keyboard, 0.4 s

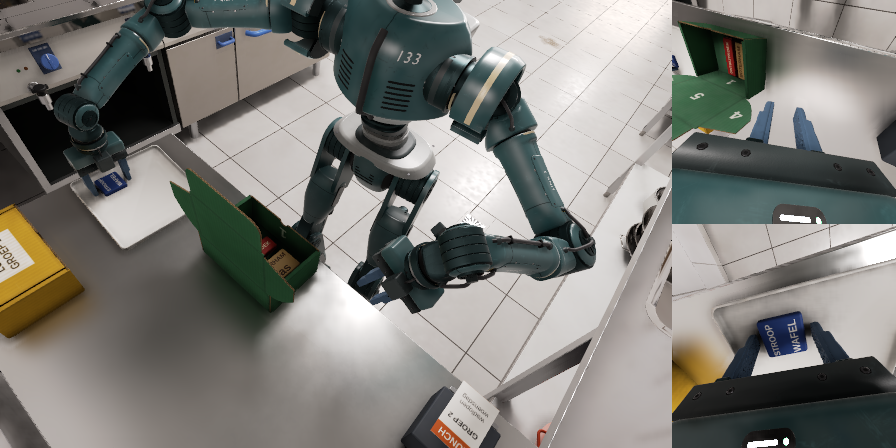R -452 789 668, 1 100 0, 70 0 71, 72. L 142 618 329, -43 89 16, 64 42 -65, 29. Base. Camera 806, 10 79 60, 99 -13 0

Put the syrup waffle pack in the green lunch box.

R> x4
